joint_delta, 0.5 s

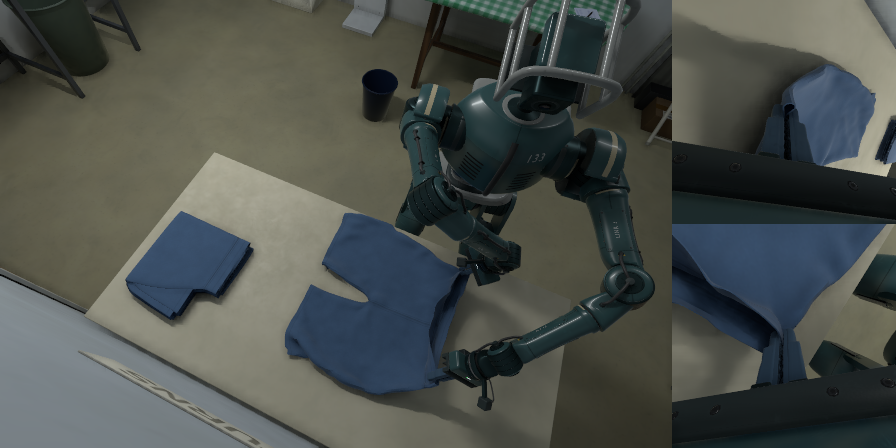R joints 105 -12 -124 100 112 -62 151, 281 45 876, -13 -20 -97, -79 -57 22, 2. L joints 88 18 -119 67 -62 28 -143, 610 18 871, 30 -52 -80, -2 -84 54, 3. Torso joints 418. Base. Camera 805 -239 1915, -46 -12 -88, -32 95 4

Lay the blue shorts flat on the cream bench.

R323425550306394376488498 L422558538449572506358500 B500500500
